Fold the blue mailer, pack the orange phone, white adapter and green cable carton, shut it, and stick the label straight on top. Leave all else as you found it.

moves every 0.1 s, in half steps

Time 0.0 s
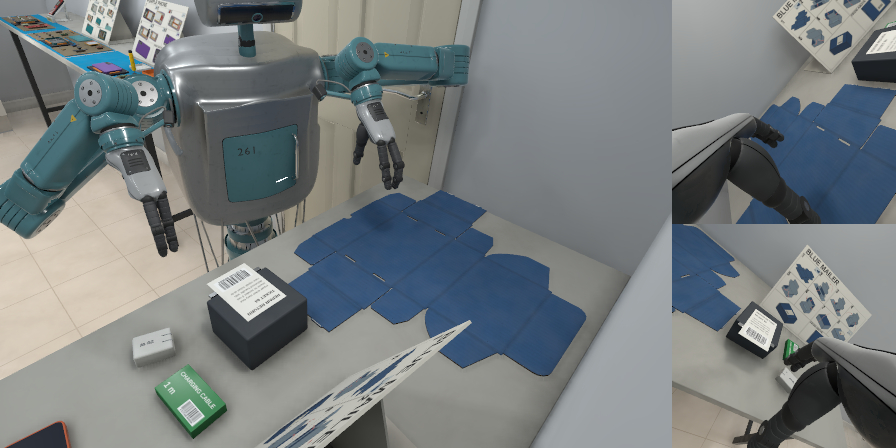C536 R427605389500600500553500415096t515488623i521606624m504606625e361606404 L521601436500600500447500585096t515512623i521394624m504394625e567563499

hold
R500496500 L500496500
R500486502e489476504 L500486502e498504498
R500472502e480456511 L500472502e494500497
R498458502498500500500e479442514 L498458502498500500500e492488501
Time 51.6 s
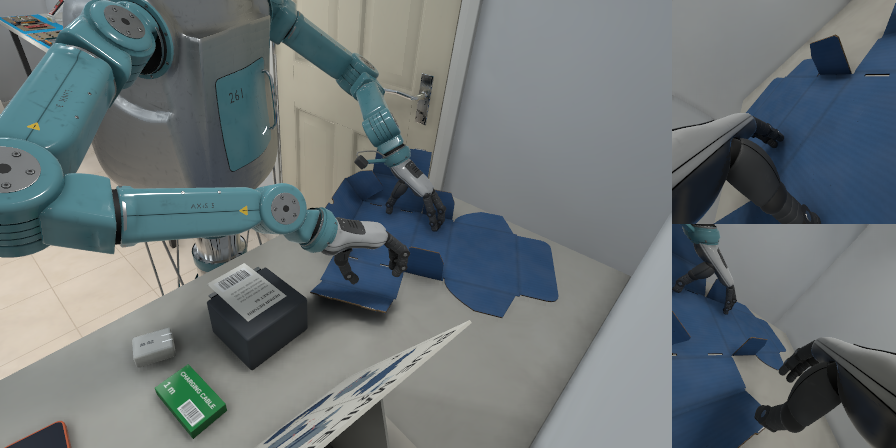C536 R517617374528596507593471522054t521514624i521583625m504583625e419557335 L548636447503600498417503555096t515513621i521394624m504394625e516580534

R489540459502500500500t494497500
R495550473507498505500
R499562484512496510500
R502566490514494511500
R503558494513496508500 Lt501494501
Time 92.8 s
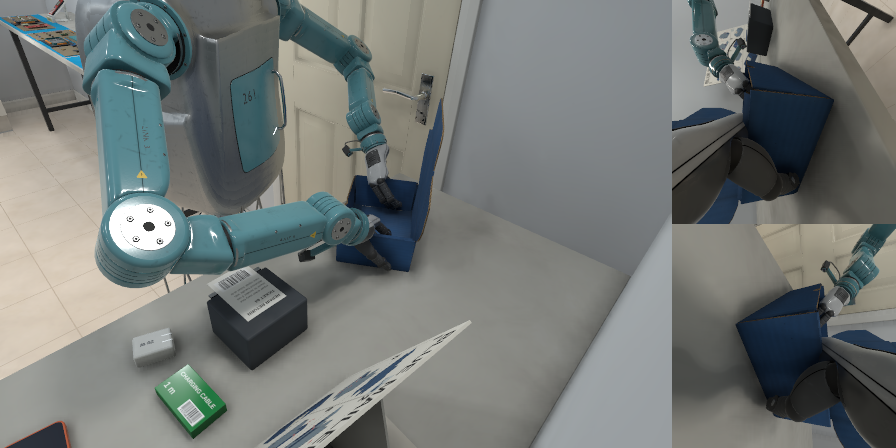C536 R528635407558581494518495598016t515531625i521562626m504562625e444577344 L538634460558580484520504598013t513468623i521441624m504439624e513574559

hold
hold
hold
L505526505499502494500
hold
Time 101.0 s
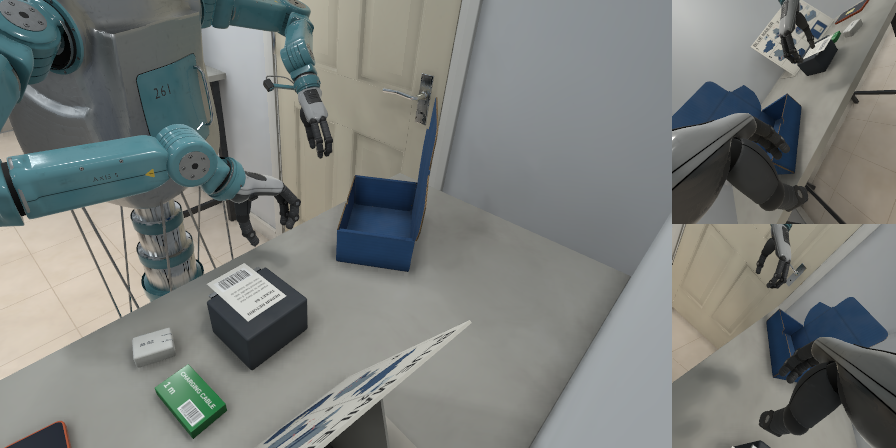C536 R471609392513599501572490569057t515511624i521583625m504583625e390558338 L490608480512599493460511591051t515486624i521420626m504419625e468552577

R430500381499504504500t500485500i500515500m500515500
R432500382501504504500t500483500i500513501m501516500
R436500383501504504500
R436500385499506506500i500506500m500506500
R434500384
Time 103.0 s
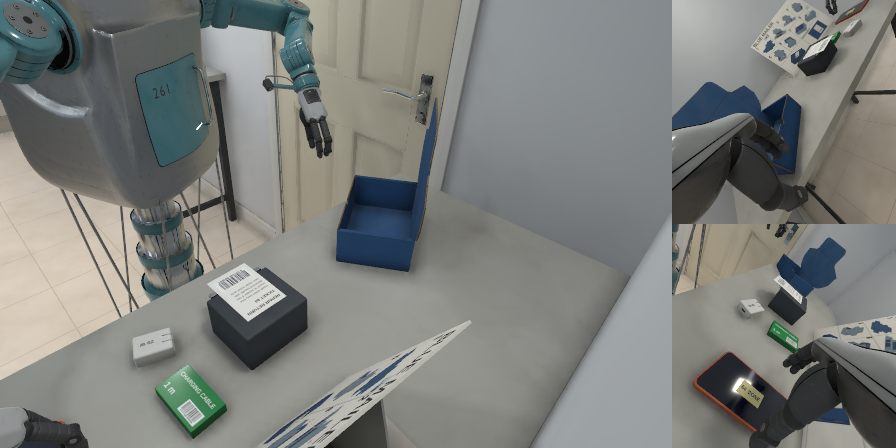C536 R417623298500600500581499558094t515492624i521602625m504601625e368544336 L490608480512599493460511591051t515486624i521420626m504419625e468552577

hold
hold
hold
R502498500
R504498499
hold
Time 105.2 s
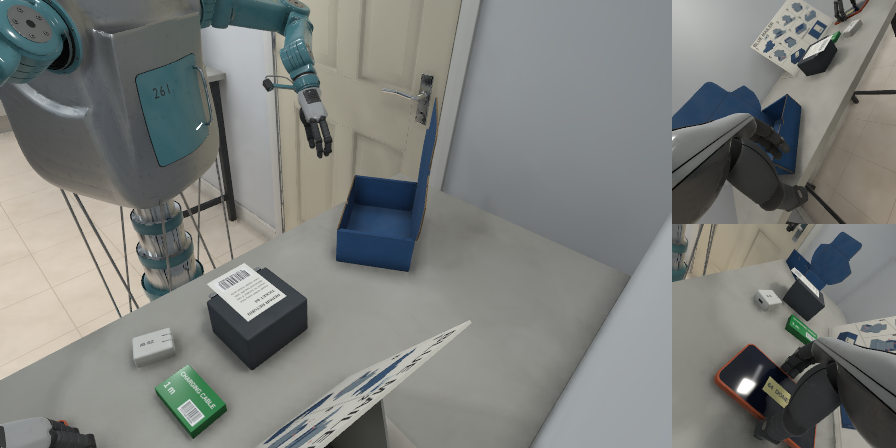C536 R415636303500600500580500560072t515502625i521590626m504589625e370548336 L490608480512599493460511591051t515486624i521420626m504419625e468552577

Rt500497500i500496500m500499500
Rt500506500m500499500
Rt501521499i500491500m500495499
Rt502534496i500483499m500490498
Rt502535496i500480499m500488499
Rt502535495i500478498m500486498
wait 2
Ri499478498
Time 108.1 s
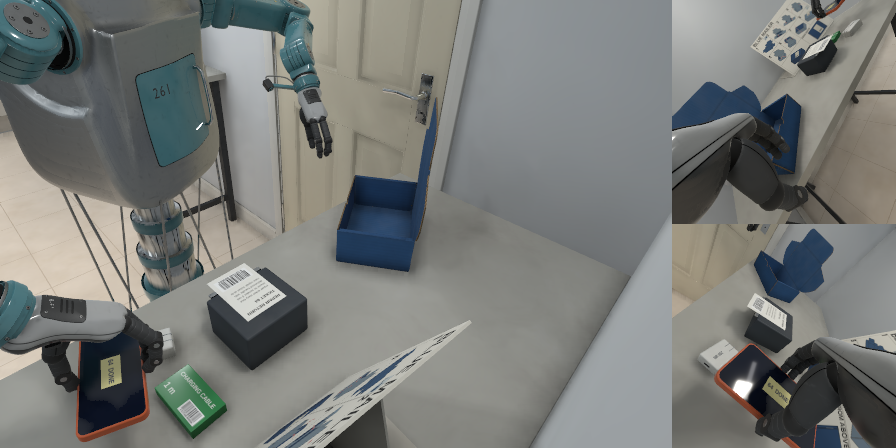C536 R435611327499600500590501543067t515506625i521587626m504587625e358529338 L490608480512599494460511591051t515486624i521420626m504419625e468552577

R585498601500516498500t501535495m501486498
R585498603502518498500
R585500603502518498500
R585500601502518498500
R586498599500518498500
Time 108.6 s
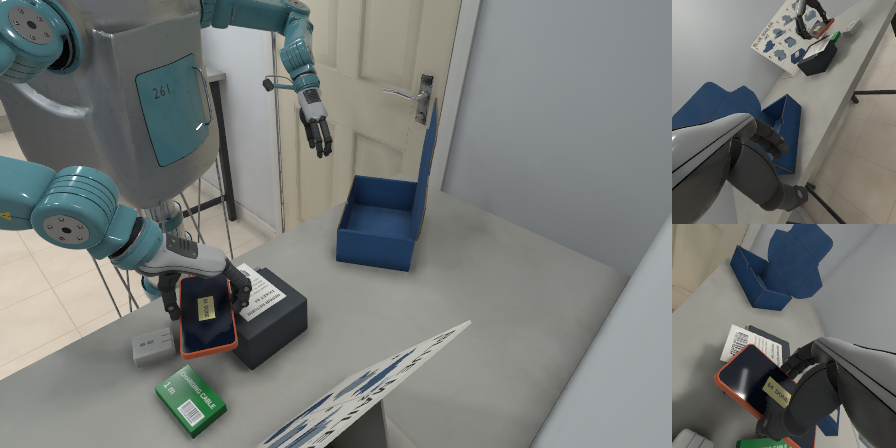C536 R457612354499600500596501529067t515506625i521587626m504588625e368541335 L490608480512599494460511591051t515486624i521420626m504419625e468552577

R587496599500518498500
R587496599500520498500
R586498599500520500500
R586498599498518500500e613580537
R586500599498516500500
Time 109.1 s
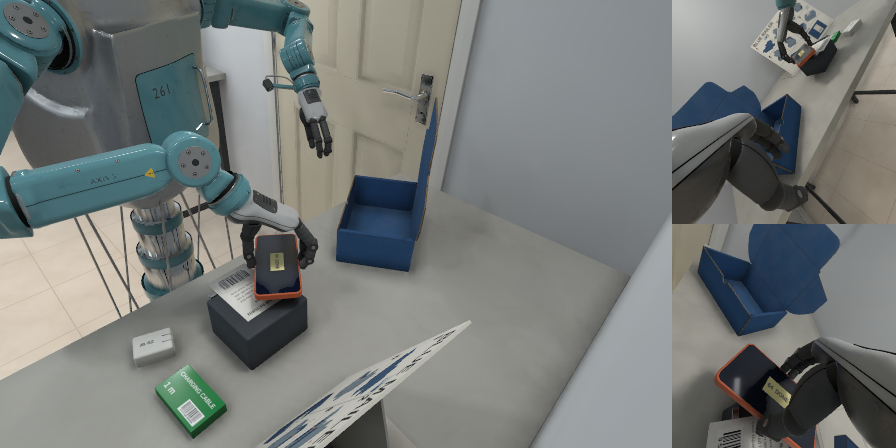C536 R478611377499600500599501514067t515506625i521587626m504588625e393565341 L490608480512599494460511591051t515486624i521420626m504419625e468552577

R585498601500516498500
R583498601500518498500
R583498601500518500500
R583500601500518500500
R585500601500516498500
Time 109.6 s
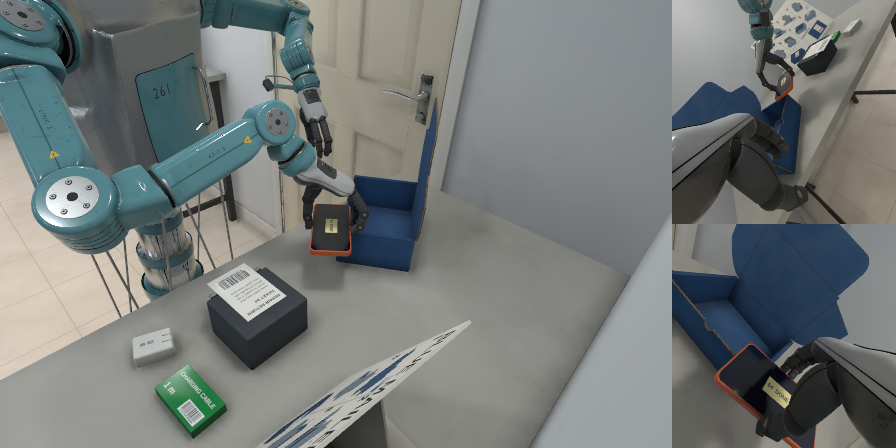C536 R502611406499600500600501497067t515506625i521587626m504588625e423577361 L490608480512599494460511591051t515486624i521420626m504419625e468552577

R585500601500516498500
R583500601500516500500e586488607
R583500601500516500500e579476612
R578500594498516498500
R550500560498510498500
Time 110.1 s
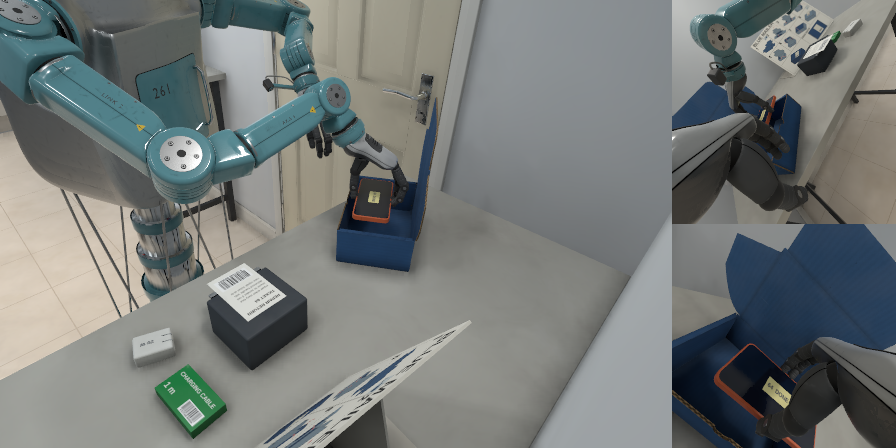C536 R524611432499600500598501482067t515506625i521587626m504588625e444574390 L490608480512599494460511591051t515486624i521420626m504419625e468552577

hold
hold
hold
hold
R502538502
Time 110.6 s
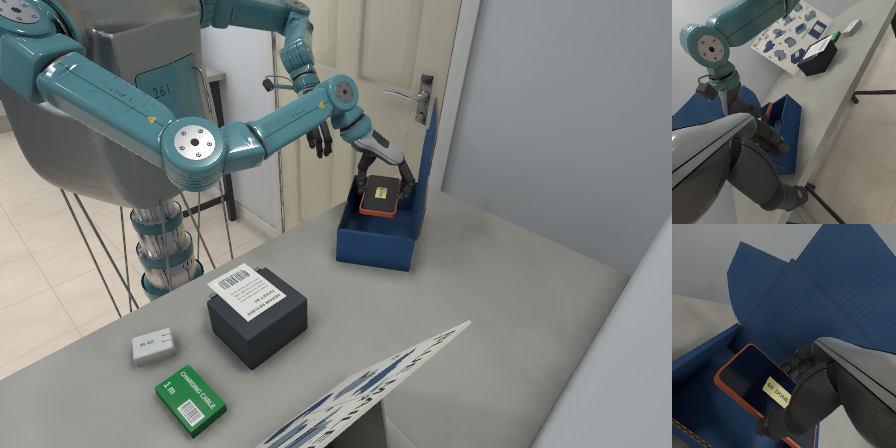C536 R526611435500600500598500480067t515506625i521587626m504588625e446573393 L490608480512599493460511591051t515486624i521420626m504419625e468552577

R502578500
R500594500502502500500
R502586500
R500570502
R500552502
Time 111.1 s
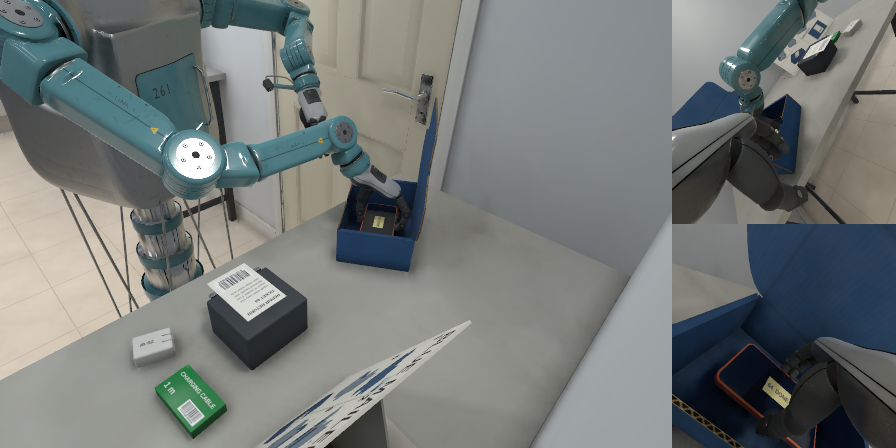C536 R527632435499600500598501479067t515506625i521587626m504588625e442580398 L490608480512599494460511591051t515486624i521420626m504419625e468552577

R500528500
Rt502527497i500483499m500490499
R500500500t500509500i500494500m500496500
Rt500499500i500501500m500501500
Rt500499500i500501500m500501500
Rt500499500i500502500m500502500
Rt500499500i500502500m500502500
Rt500495500i500506500m500506500
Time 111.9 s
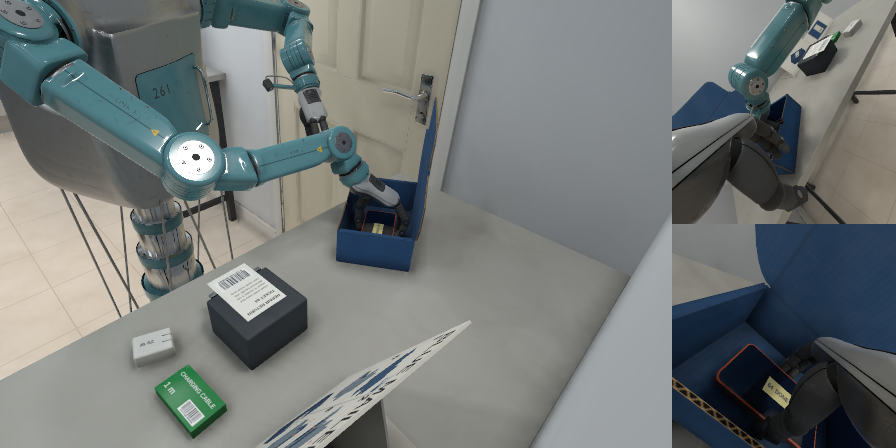C536 R527635435500600500598500479073t515502624i521590626m504590625e442581399 L490608480512599493460511591051t515486624i521420626m504419625e468552577

Rt500495500i500506500m500506500
Ri500504500
hold
hold
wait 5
R500492500
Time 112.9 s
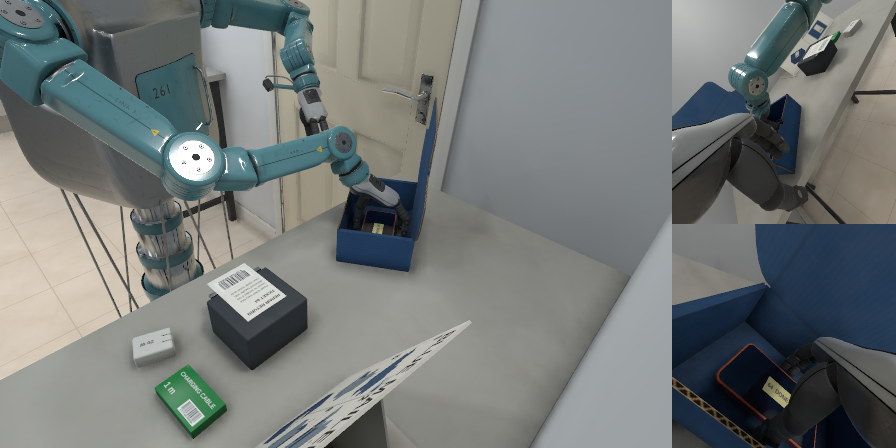C536 R527635435500600500598500479083t515497624i521596626m504596625e442581399 L490608480512599493460511591051t515486624i521420626m504419625e468552577

R500456500e509484483
R500416500e515470476
R500396500e518464477
R500400500
R500438500
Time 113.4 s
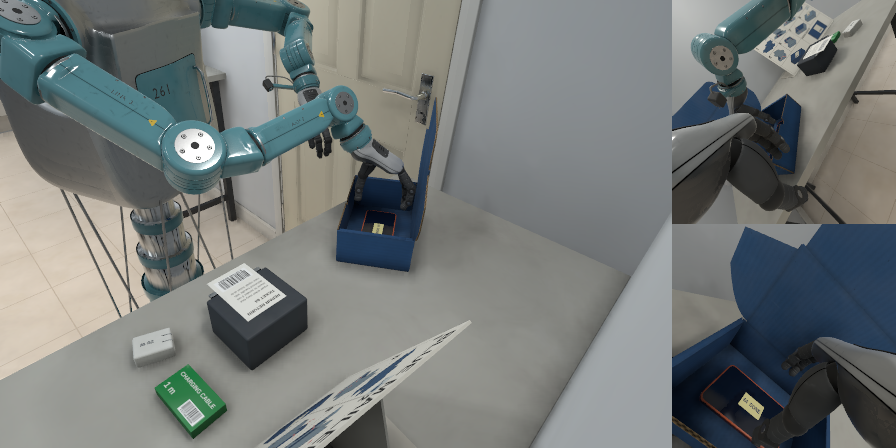C536 R527614435500600500598500479083t515497624i521596626m504596625e445575394 L490608480512599493460511591051t515486624i521420626m504419625e468552577

R500476500
R500498500
hold
hold
R452500471500492500500t500501500
R403500442500484500500t501509501i500495501m500497500
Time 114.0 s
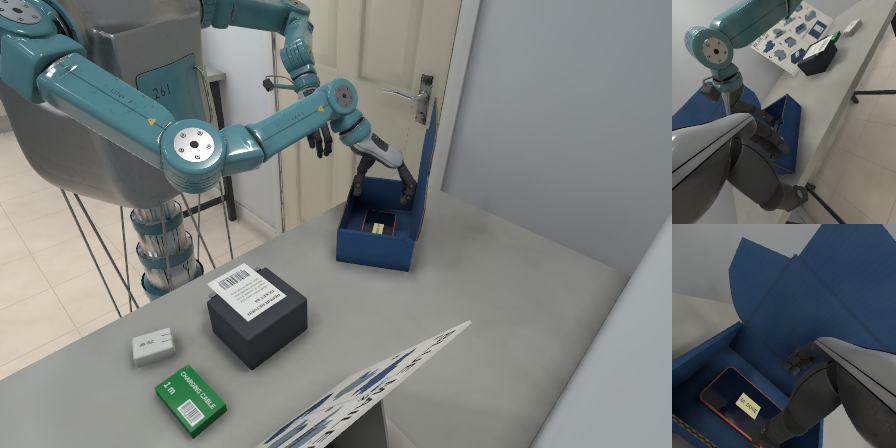C536 R524613433500600500598500481083t515497624i521596626m504596625e444575390 L490608480512599493460511591051t515486624i521420626m504419625e468552577

R378502425500482500500t500502500i500499500m500498500
R377502427500482500500t500507501i500496500m500497500
R377502429500482502500t500516500i500490500m500494500e404506391
R377502429499480504500t500499500i500501500m500499500
R377500427500480502500t500493499i500504499m500501500
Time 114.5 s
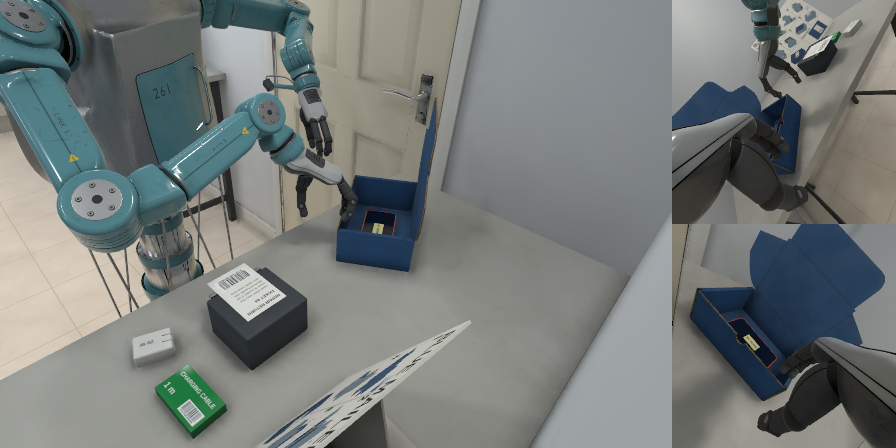C536 R492613414501600500600499498063t515511625i521588626m504590625e419580361 L490608480512599493460511591051t515486624i521420626m504419625e468552577

R377500427500482502500m500503500
R382500421500482502500
R387502416500480502500
R393502407500480502500
R398500402502482502500
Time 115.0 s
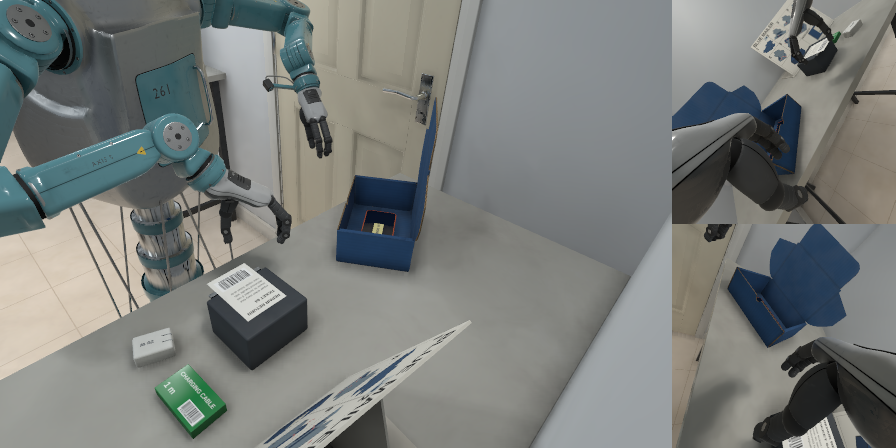C536 R465613396501600500599499514078t515500625i521593625m504593625e384564339 L490608480512599493460511591051t515486624i521420626m504419625e468552577

R405500395502482502500
R412500392500482502500
R424500403500484502500
R436500415502486502500e454396518
R445502425502488500500e472418519
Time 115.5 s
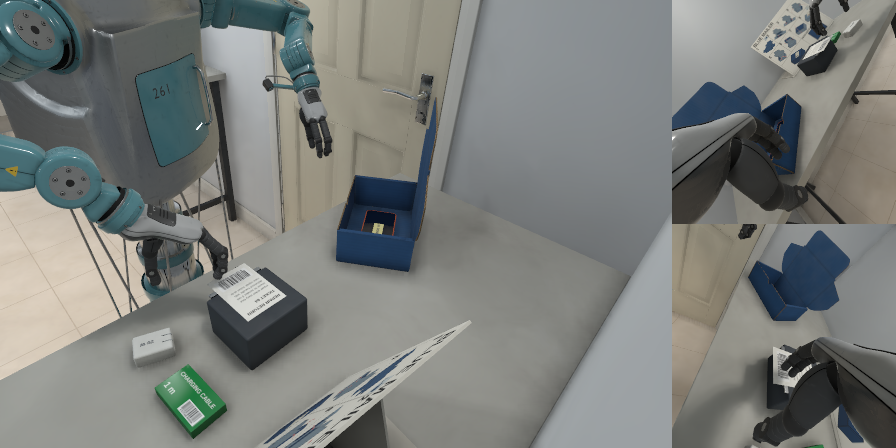C536 R442613370500600500596500529078t515500624i521593625m504593625e361527338 L490608480512599493460511591051t515486624i521420626m504419625e468552577

R452508430500488500500e485444516
R456516439498490502500e477480512
R461518444498490500500
R472512462500492500500
hold
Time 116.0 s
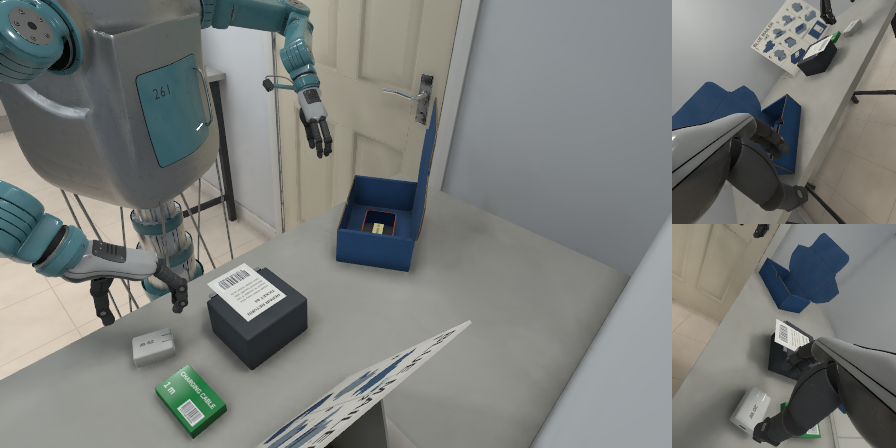C536 R430616353500600500592500538078t515500624i521593625m504593625e354522341 L490608480512599493460511591051t515486624i521420626m504419625e468552577

hold
R500500502500498500500
hold
hold
hold
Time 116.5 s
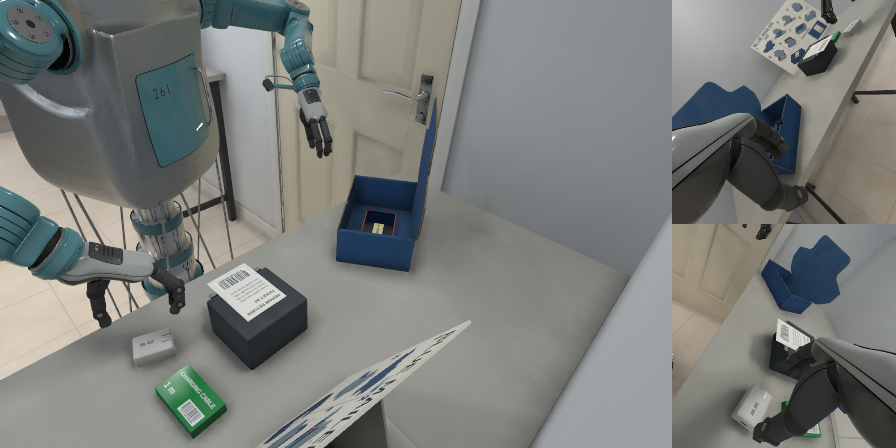C536 R430616352500600500592500539078t515500624i521593625m504593625e354522341 L490608480512599493460511591051t515486624i521420626m504419625e468552577

R502548500
R504592501500502500500
R502596500
R500570500
R500536500
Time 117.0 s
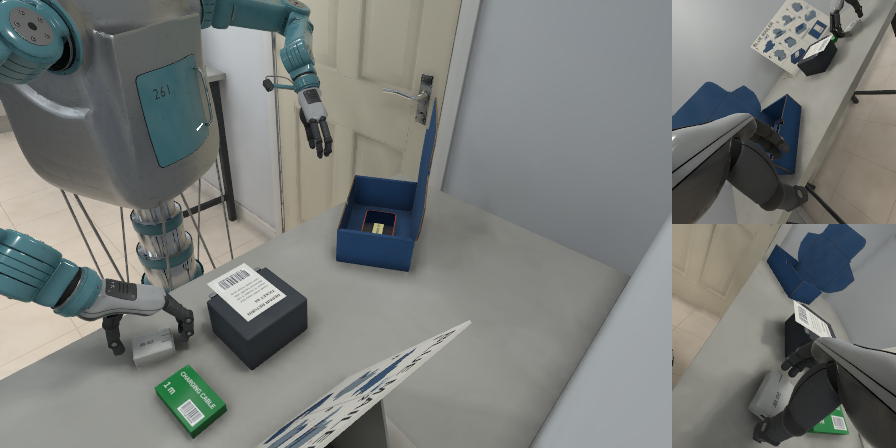C536 R430633353500600500592500538078t515500624i521593625m504593625e360533337 L490608480512599494460511591051t515486624i521420626m504419625e468552577

R500512500
hold
hold
Rt500502500i500496500m500497500
Rt500508500i500490500m500492500
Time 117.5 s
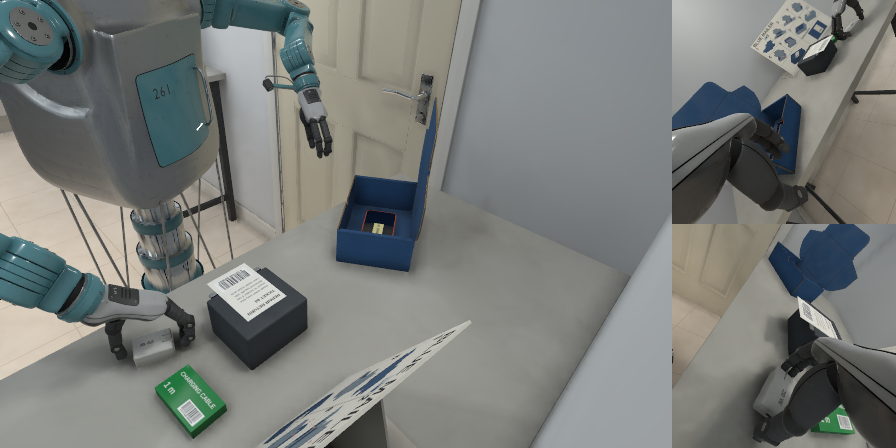C536 R430635353500600500592500538077t515501624i521593625m504593625e361535337 L490608480512599493460511591051t515486624i521420626m504419625e468552577

Rt500512500i500486500m500488500
Rt500511500i500487500m500488500
Rt500510500i500495500m500489500
Rt500498500i500500501m500495500
Rt501510499i500493499m500498499
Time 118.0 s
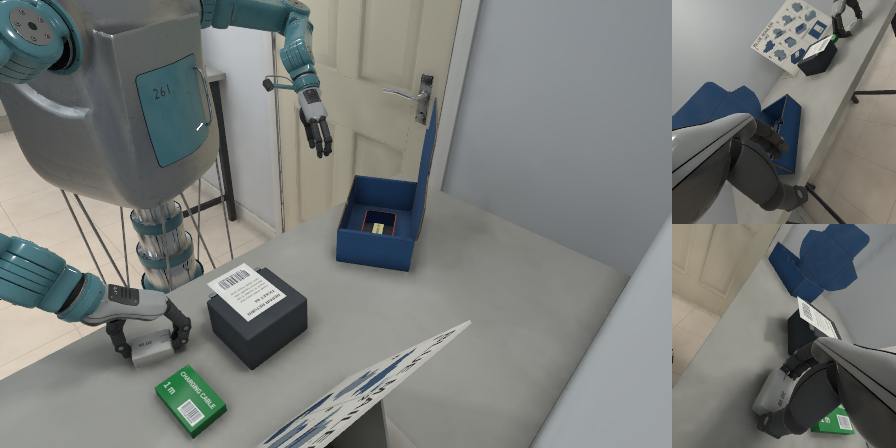C536 R430635353500600500592500538056t515509625i521580626m504580626e361534337 L490608480512599493460511591051t515486624i521420626m504419625e468552577

Rt501524497i499485498m500494498
Rt502535493i499479496m500491497
Rt502533493m500490498
R500500500t502534492i500477495m500487497
hold
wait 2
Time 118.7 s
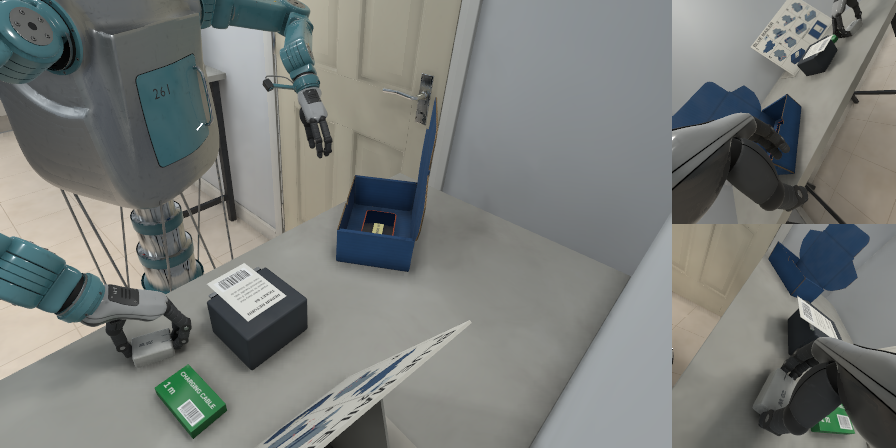C536 R430635353500600500592500538052t515512624i522579625m504580625e361535337 L490608480512599493460511591051t515486624i521420626m504419625e468552577

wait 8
R500492500
R500446500500502500500
R504398503500506500500
R521384516500512500500
R544400537500514500500
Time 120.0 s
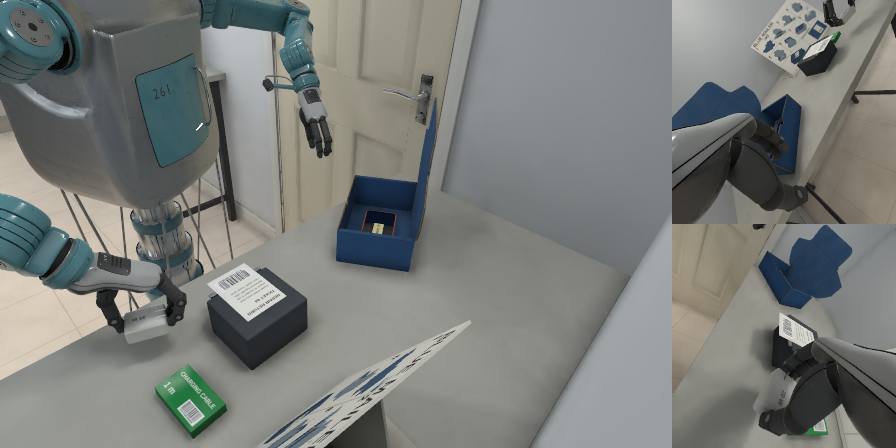C536 R431621353500600500593500535052t515512624i522579625m504580625e357523340 L490608480512599493460511591051t515486624i521420626m504419625e468552577

R560440548502514500500
R566476551502512500500
R570494551502512500500
R583496560500516500500
R597498571500518498500
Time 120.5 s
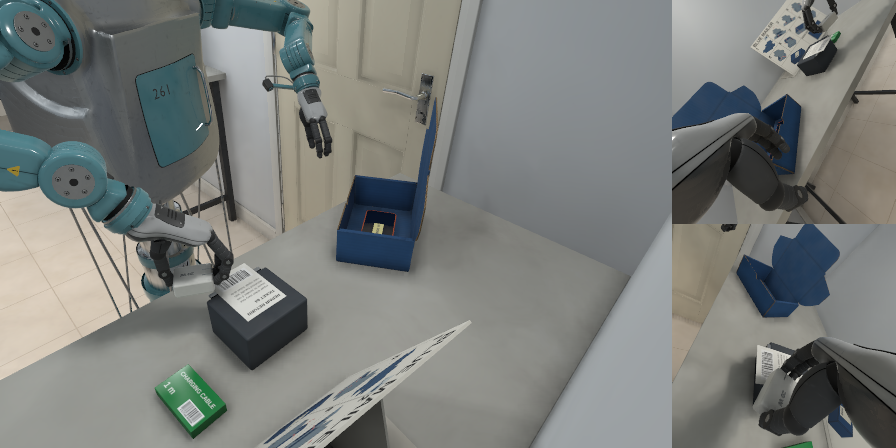C536 R447610365499600500597501525052t515512624i522579625m504580625e365535336 L490608480512599494460511591051t515486624i521420626m504419625e468552577

R606498578500518498500
R608498579500518498500
R606498578498518500500e629628542
R605500580498518500500e634600557
R605500582500518500500e634576567
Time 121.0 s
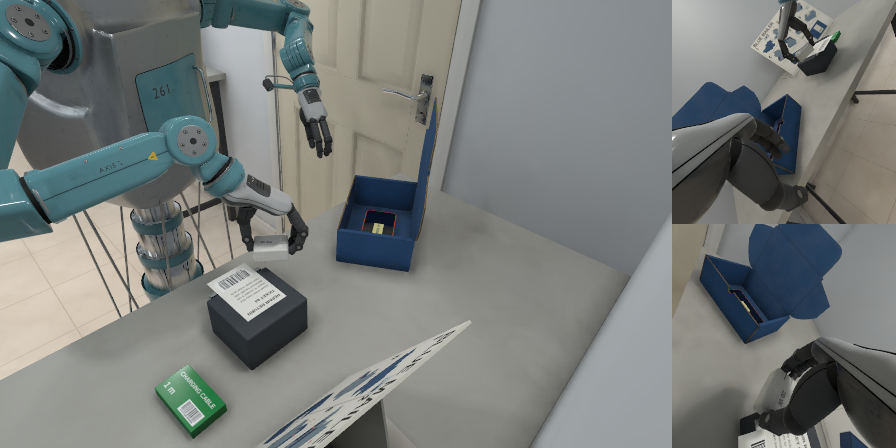C536 R477610388500600500600500507052t515512624i522579625m504580625e394571343 L490608480512599494460511591051t515486624i521420626m504419625e468552577

R605502582500516500500
R605502580498516500500
R603502580498516500500
R603502580500516500500
R603502580500516498500
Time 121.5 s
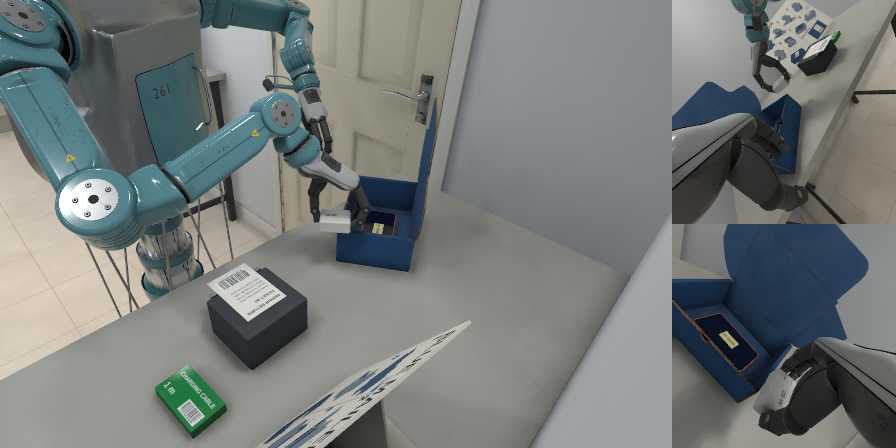C536 R502610407499600500600501492052t515512624i522579625m504580625e426580366 L490608480512599494460511591051t515486624i521420626m504419625e468552577

R605502580498518498500
R600504575498516500500
R566502551498510500500
R525502519
hold
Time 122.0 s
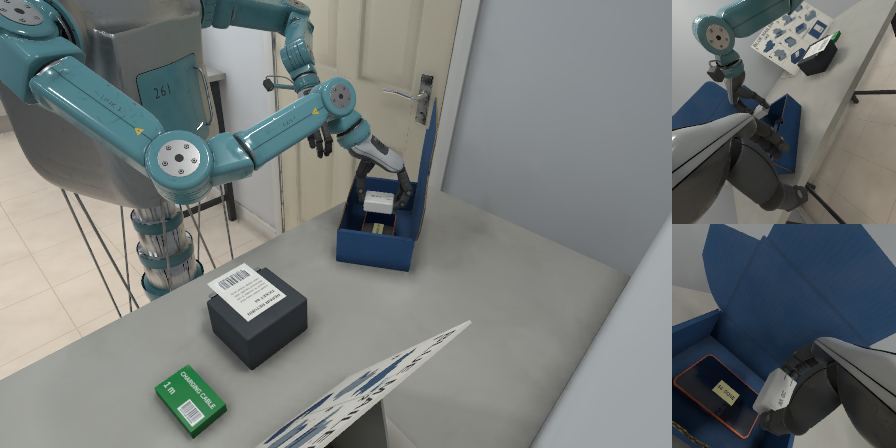C536 R524609424499600500598501479052t515512624i522579625m504580625e442576387 L490608480512599493460511591051t515486624i521420626m504419625e468552577

hold
hold
R502502500
R500504500
R500532498e492508497
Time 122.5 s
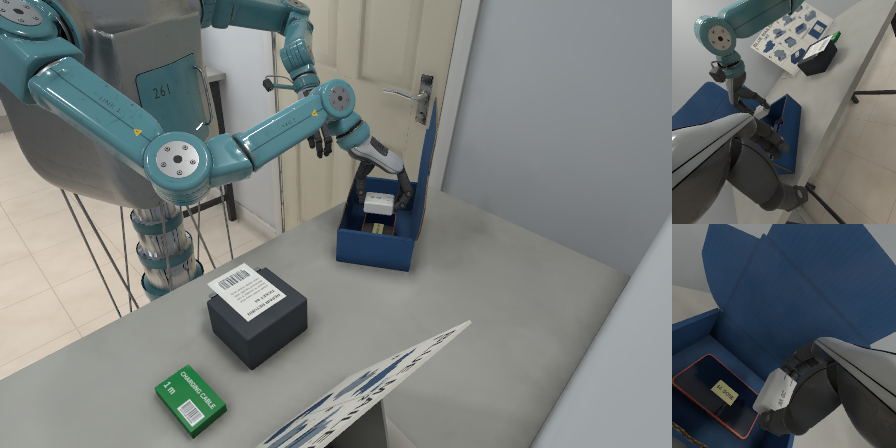C536 R524610424500600500598500480052t515512624i522579625m504580625e442576386 L490608480512599493460511591051t515486624i521420626m504419625e468552577

R500566498500498498500e486520499
R500582498
R498578500
R500564500
R500550500
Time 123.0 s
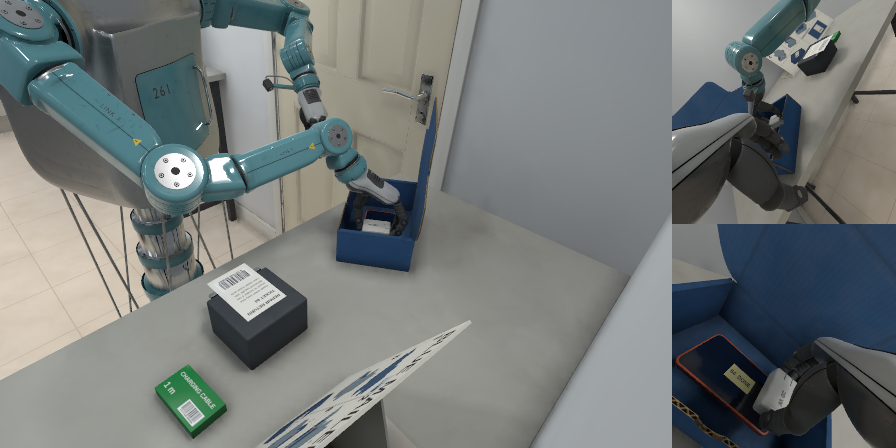C536 R524627423500600500598500480052t515512624i522579625m504580625e438582388 L490608480512599493460511591051t515486624i521420626m504419625e468552577

R500528500
Rt502527495i499482497m501490498
R500500500t501510499i499493499m500496499
Rt500499500i500501500m500501500
Rt500499500
Rt500499500i500502500m500502500
Rt500499500i500502500m500502500
Rt500495500i500505500m500505500
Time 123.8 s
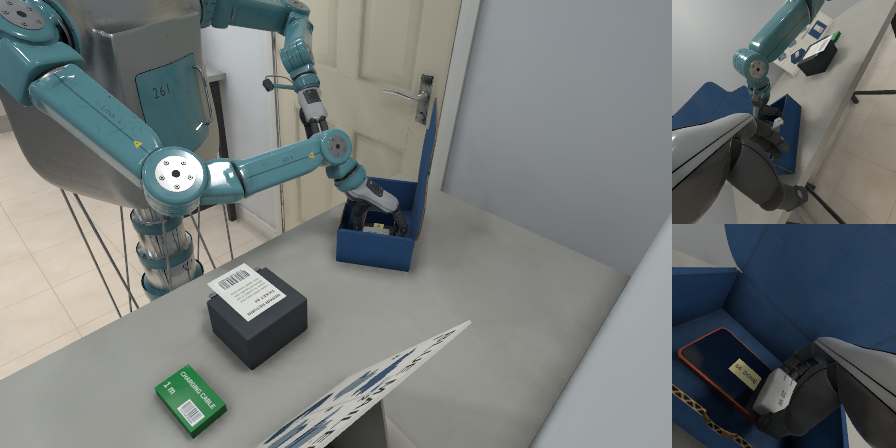C536 R524632423501600500598499481058t515509624i521581625m504582625e438583389 L490608480512599493460511591051t515486624i521420626m504419625e468552577

Rt500494500i500507500m500507500
Rt500496500m500504500
Rt500499500m500502500
Rt500501500
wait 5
R500496500
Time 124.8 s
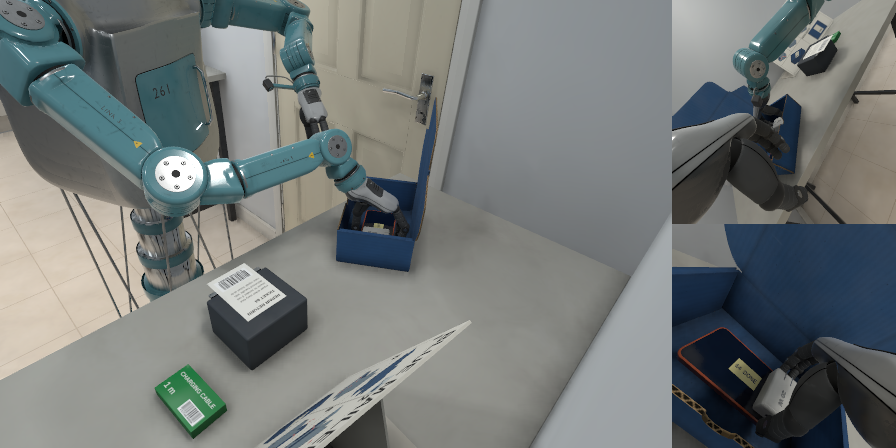C536 R524632423501600500598499481068t515505624i521588625m504588625e438583389 L490608480512599493460511591051t515486624i521420626m504419625e468552577

R500468500
R500434500
R500412500
R500414500500500502500e519466485
R500444500
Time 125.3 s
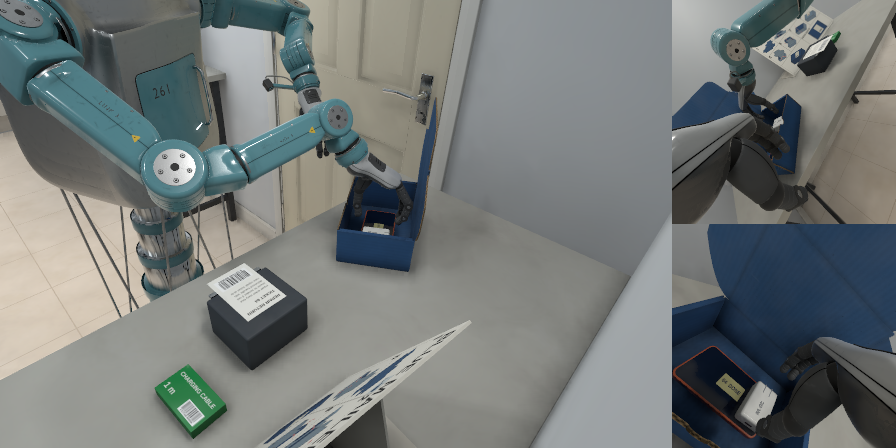C536 R524618423501600500598499480068t515505624i521588625m504588625e440578386 L490608480512599493460511591051t515486624i521420626m504419625e468552577

R500478500
hold
hold
hold
R475482469500488500500t500496500i500505500m500505500
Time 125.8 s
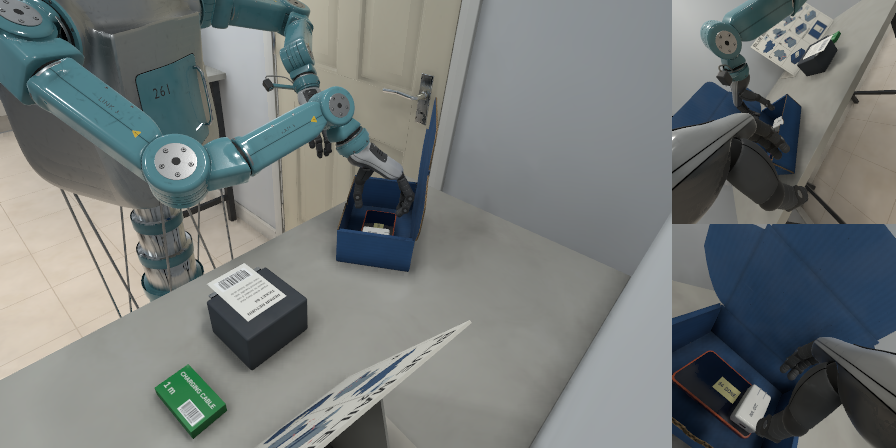C536 R524613423500600500598500480068t515505624i521588625m504588625e441577386 L490608480512599493460511591051t515486624i521420626m504419625e468552577

R449466436500474500500
R428472407502468500500
R417490397502468500500
R414500393500468502500e400490390
R412500390500468502500e395476397
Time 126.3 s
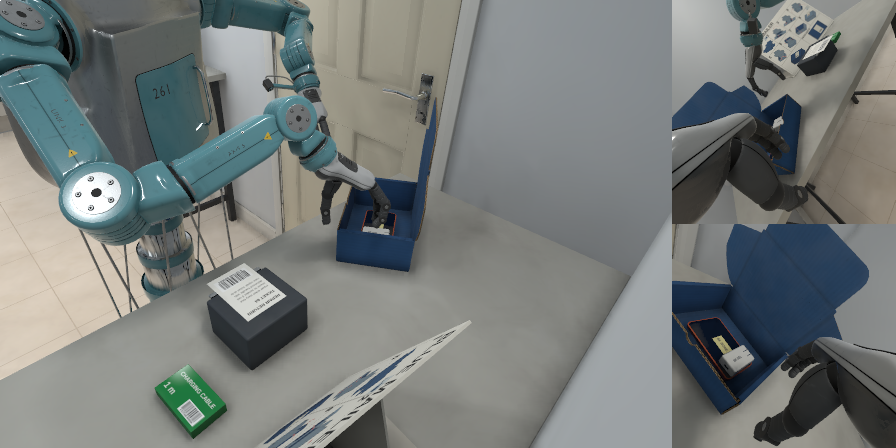C536 R507608401501600500600499506076t515501624i521593625m504593625e423577360 L490608480512599493460511591051t515486624i521420626m504419625e468552577

R412500390500468502500e389466408
R412502390502468502500
R412500392502468500500
R412500392500470500500
R412500390500470502500
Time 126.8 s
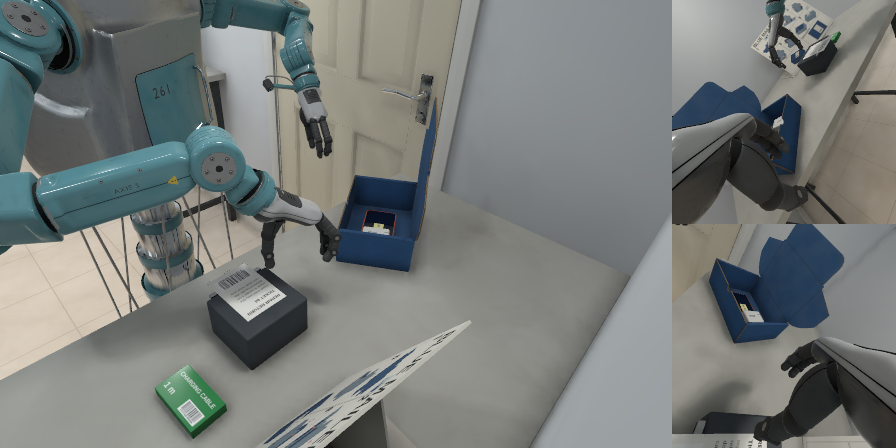C536 R484608373501600500594499534076t515501624i521593625m504593625e394566341 L490608480512599493460511591051t515486624i521420626m504419625e468552577

R413500388500468502500
R414500391502468500500
R414500391502470500500
R414500391500470502500
R417506397500468502500
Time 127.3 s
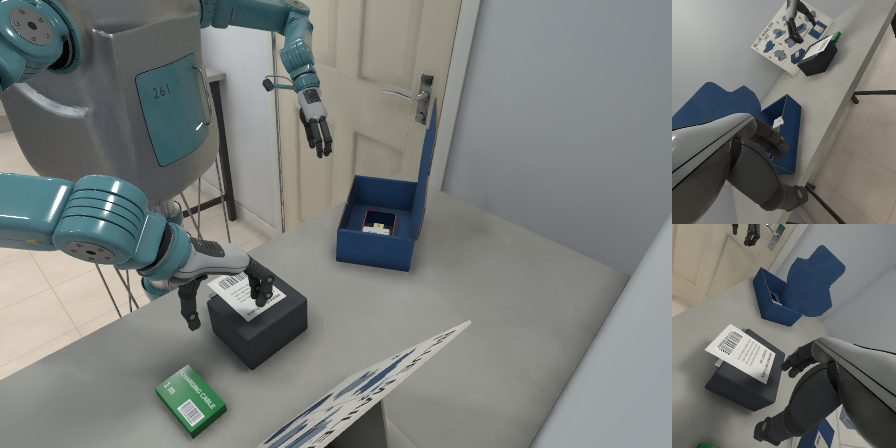C536 R464608347500600500583499556076t515501624i521593625m504593625e374550336 L490608480512599493460511591051t515486624i521420626m504419625e468552577

R432534416500468500500
R450562440500470500500
R473552469500480502500
hold
hold
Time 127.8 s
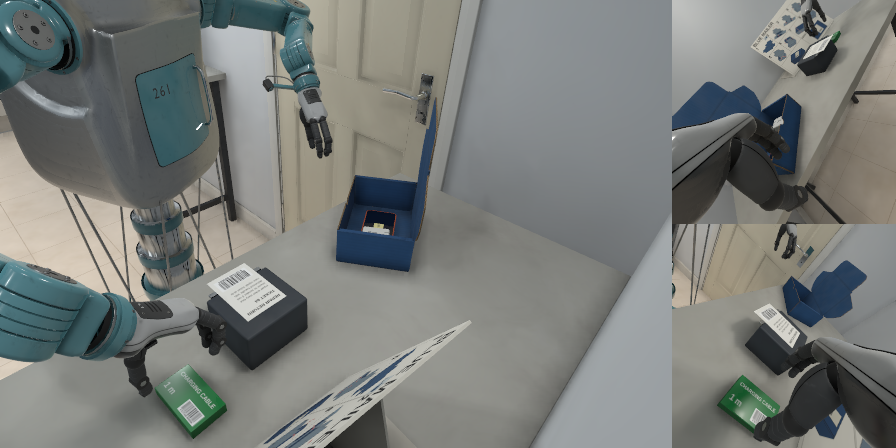C536 R450617331500600501568499574076t515501624i521593625m504593625e373552336 L490608480512599493460511591051t515486624i521420626m504419625e468552577

hold
hold
R502548500
R502592500
R502598502500498500500
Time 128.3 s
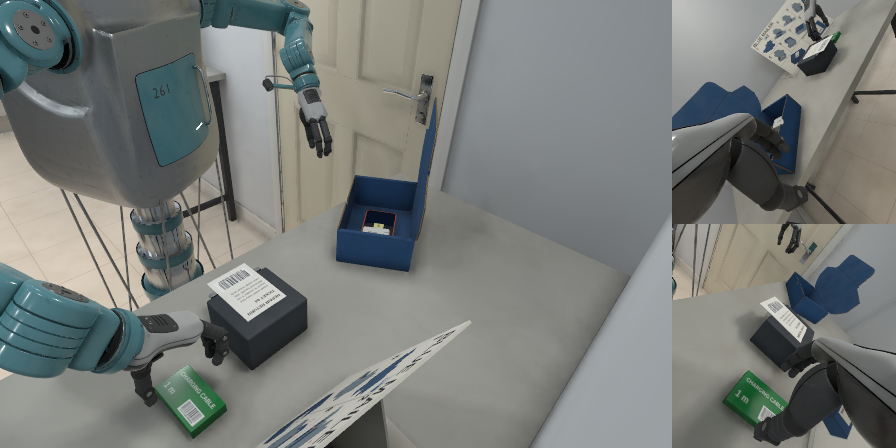C536 R451626331500600501568500574076t515501624i521593625m504593625e375557337 L490608480512599493460511591051t515486624i521420626m504419625e468552577

R500572500
R500538500
hold
hold
hold
hold
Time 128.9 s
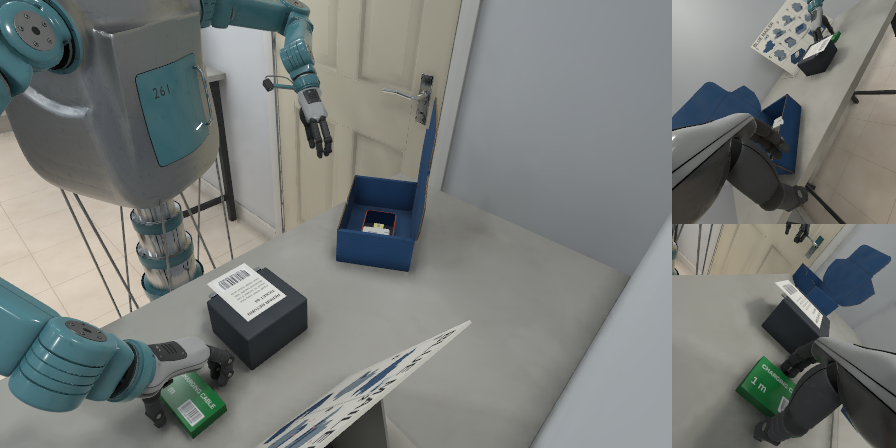C536 R451636331500600500567500574076t515501624i521593625m504593625e378563339 L490608480512599493460511591051t515486624i521420626m504419625e468552577

Rt500502500i500497500m500497500
Rt500508500i500492500m500492500
Rt500512500i500488500m500488500
Rt500511500i500488500m500488500
Rt500510500i500489500m500489500
Rt500503500i500495500m500495500
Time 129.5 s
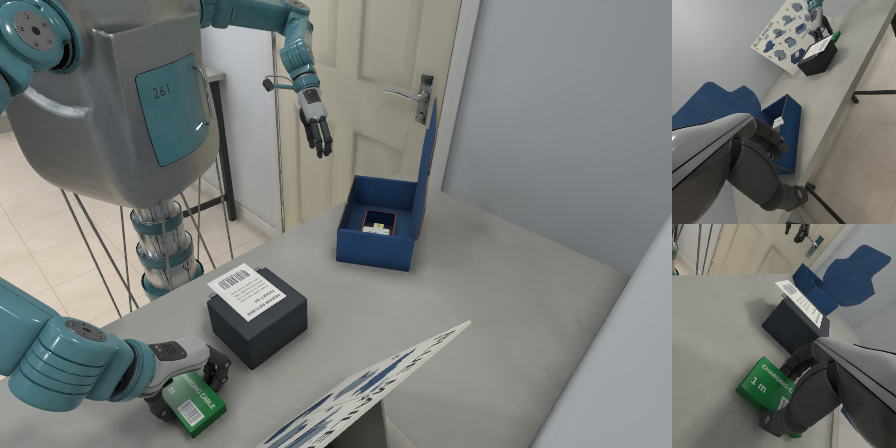C536 R451636331500600500567500574053t515512625i521580625m504580625e378563339 L490608480512599493460511591051t515486624i521420626m504419625e468552577

Rt501505500m500499500
Rt501518497i499491498m500496498
Rt502531493i499483496m500492497
Rt502532492i499480496m501490497
Rt503533492i500477495m501486497
hold
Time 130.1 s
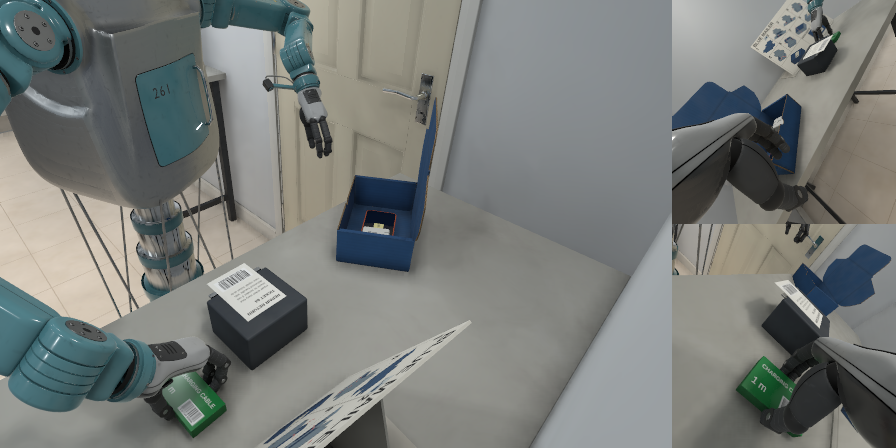C536 R451636331500600500567500574048t515515624i521578625m504579625e378563339 L490608480512599493460511591051t515486624i521420626m504419625e468552577

Ri499477495
Rt502532492i499479495m500488497
Rt502530493i499480496
Rt502528494i499481497m500489498
Rt502527494i499482497m500490498
Rt502526495i499483497
Rt501525495
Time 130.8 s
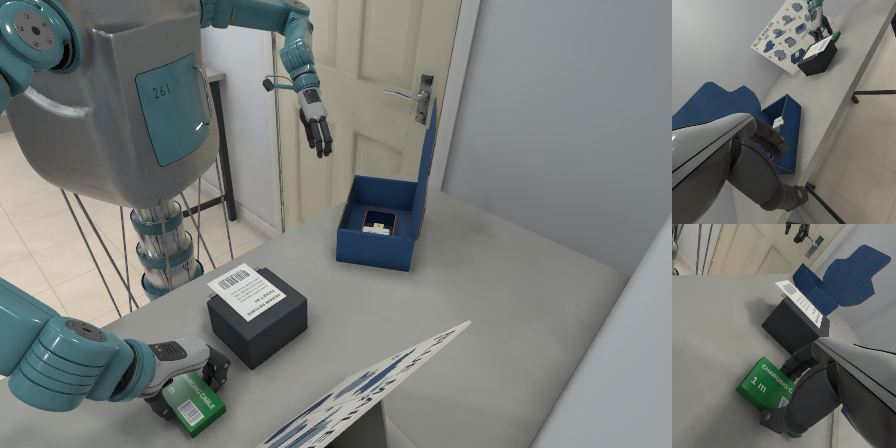C536 R451636331500600500567500574048t515514624i521578626m504578625e378563339 L490608480512599493460511591051t515486624i521420626m504419625e468552577

Rt501524495i499484497
Rm500491498
Rt501523495i500484497
Rt502525495i500483497m500490498
Rt502527495
R500492500t502528494i499481496m500489497
R500450500500504500500
